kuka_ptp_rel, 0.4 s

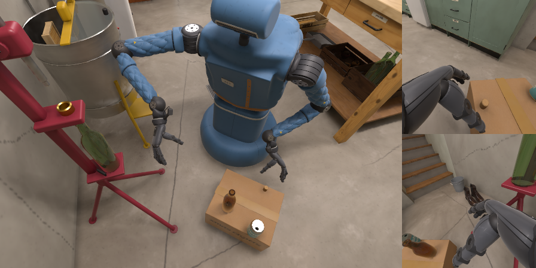R joints 114 57 -115 124 -154 35 -50, 616 -135 551, 1 69 -72, 97 -19 -17, 96, tips 17 -13 122, 29 106 123, 6 107 125, -18 107 121. L joints -8 29 -31 111 -43 -75 173, 365 322 291, 64 -4 -77, 17 -97 19, 96, tips 17 13 122, 29 -106 123, 6 -107 125, -18 -107 121. Torso joints 10. Camera 978 211 1353, -52 -28 -81, -47 88 -1

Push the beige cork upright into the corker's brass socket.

R: PTP_REL {A1 -18.99, A2 -7.34, A3 10.31, A4 -9.30, A5 0.64, A6 -7.20, A7 -15.90}
L: PTP_REL {A1 0.30, A2 -3.11, A3 2.37, A4 -2.40, A5 -0.78, A6 2.36, A7 -1.89}
